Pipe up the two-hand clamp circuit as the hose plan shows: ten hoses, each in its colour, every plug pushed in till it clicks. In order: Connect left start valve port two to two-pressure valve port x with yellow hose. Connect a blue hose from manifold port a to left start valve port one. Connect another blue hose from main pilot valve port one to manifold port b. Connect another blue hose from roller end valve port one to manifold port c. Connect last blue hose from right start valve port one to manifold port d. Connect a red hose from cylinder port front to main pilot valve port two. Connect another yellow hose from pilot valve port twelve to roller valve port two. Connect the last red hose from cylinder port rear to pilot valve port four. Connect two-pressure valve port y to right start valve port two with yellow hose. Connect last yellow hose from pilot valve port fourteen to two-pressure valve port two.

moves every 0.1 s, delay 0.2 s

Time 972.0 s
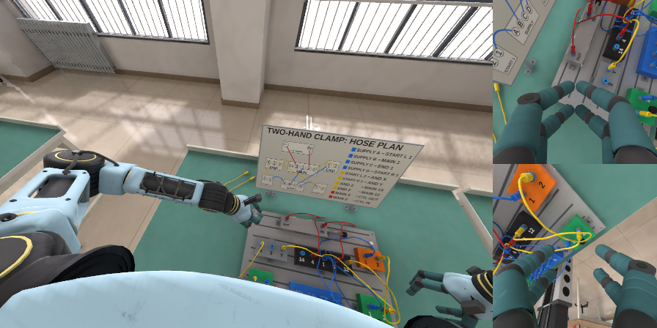C554 R625644246475595482557500418051t519466631i519534631m481534631r481466631e626532210 L505649307551585510519500402002t519509631i519491630m481491631r481509631e405573297

R458492562 L445538547498494509500e495493499
R456492564 L446538547499495508500
R456492565 L447539546499495508500
R456492565 L449538543499495507500
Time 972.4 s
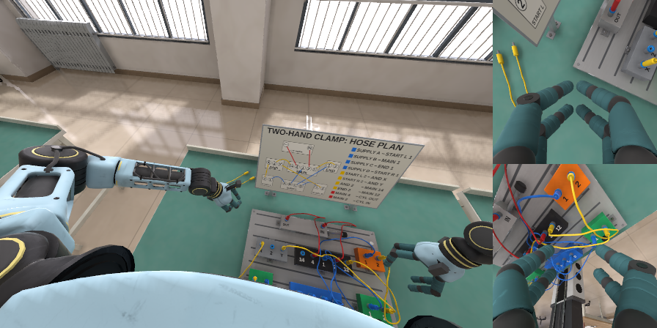C554 R609640269475595482557499418051t519466631i519534631m481534631r481466631e629545216 L482665326539591510527499404003t519509631i519491631m481491631r481509631e402570296

R456492565 L454538538499495507500
R455492565e489554553 L465537530499496506500
R456492565 L476536522499497505500
R459492560 L488532513499498504500
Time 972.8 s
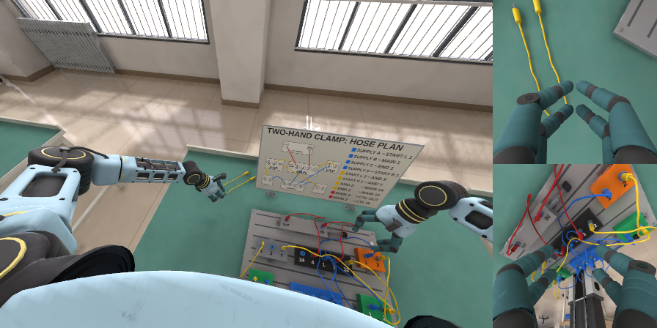C554 R593637293475595481557499418051t519466631i519534631m481534631r481466631e628566231 L465679340531594510532499405003t519509631i519490631m481491631r481509631e406574297

R464494552 L496527506
R472495539 L502521502
R480497527 L504518500
R489498514 L504511499
